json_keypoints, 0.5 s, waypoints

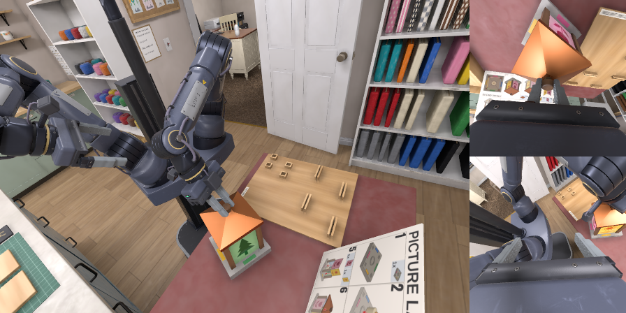R 256 -240 402, -10 74 -66, 94 -15 -31, 110. L 497 -116 212, 43 14 -89, -31 95 0, 23. Base. Camera 815 -277 663, -63 45 -63, 69 70 -18
{"right": {"points": [267.5, -329.4, 481.1, 194.7, -230.2, 422.1, 316.4, -250.2, 381.2]}, "left": {"points": [445.7, -133.3, 318.7, 490.8, -95.6, 211.9, 504.1, -136.3, 211.7]}, "base": [0.0, 0.0, 0.000]}

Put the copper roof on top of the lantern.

{"right": {"points": [267.5, -329.4, 481.2, 194.6, -230.3, 422.1, 316.4, -250.3, 381.3]}, "left": {"points": [445.1, -133.5, 309.4, 493.9, -107.0, 202.6, 499.9, -126.0, 202.5]}}
